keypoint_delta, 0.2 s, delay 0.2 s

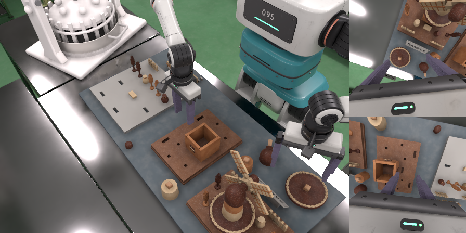R -18 857 723, 0 100 -1, -60 1 80, 58. L 300 816 474, 0 100 0, -93 0 36, 128. Base. Camera 997, -5 77 64, 100 6 0

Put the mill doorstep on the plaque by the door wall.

R432500566500500502500500502 L500500500500500500500500500 B500500500
